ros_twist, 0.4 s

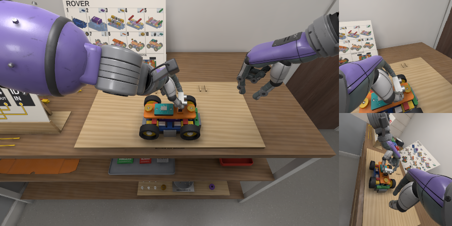R 453 -189 1005, 0 0 -100, 57 82 0, 7, tips 15 31 125, 16 62 126, 6 44 74, -10 40 66. L 498 -30 939, -1 -51 -86, -100 1 0, 25, tips 16 -19 124, 16 -74 125, 6 -45 63, -10 -44 56. Base. Head 0 50. Camera 179 0 1254, 64 0 -77, 0 -100 0

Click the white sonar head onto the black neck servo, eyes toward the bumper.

right_twist: {linear: {x: 0.000, y: 0.000, z: 0.000}, angular: {x: 0.00, y: 0.00, z: 0.00}}
right_gripper: {position: 0.007}
right_thumb: {thumb_x: 0.000, thumb_y: 0.000, thumb_z: 0.000}
right_index: {index_x: 0.000, index_y: 0.000, index_z: 0.000}
right_middle: {middle_x: 0.000, middle_y: 0.000, middle_z: 0.000}
right_ring: {ring_x: 0.000, ring_y: 0.000, ring_z: 0.000}
left_twist: {linear: {x: 0.001, y: 0.000, z: -0.018}, angular: {x: 0.00, y: 0.00, z: 0.00}}
left_gripper: {position: 0.010}
left_thumb: {thumb_x: 0.000, thumb_y: 0.000, thumb_z: 0.000}
left_index: {index_x: 0.000, index_y: 0.000, index_z: 0.000}
left_middle: {middle_x: 0.000, middle_y: 0.000, middle_z: 0.000}
left_ring: {ring_x: 0.000, ring_y: 0.000, ring_z: 0.000}
cmd_vel: {linear: {x: 0.000, y: 0.000}, angular: {z: 0.000}}
head: {pan: 0.00, tilt: 0.00}
